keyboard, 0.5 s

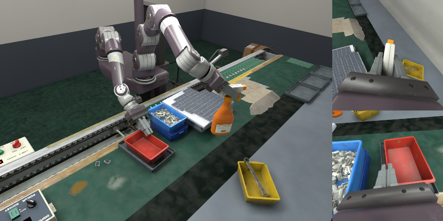R -51 653 753, 57 58 -58, -66 -10 -75, 5. L 265 413 726, 80 58 14, 17 1 -99, 28. Camera 1474, 2 58 82, 100 -4 0

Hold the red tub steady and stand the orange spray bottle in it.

R> x5 L> a117 r13 s19 e11 x28
